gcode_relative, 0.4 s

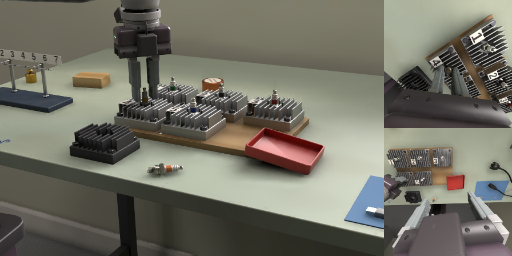R 394 -250 276, 0 0 -100, 0 -100 0, 94. L 427 -13 70, 0 0 -100, 62 -79 -1, 21. Camera -509 -449 379, 88 32 -35, 34 -94 -3

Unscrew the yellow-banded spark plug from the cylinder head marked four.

T2 G91 G1 X0.0 Y0.0 Z-0.4 A0.1 B0.2 C-44.7 S0.3
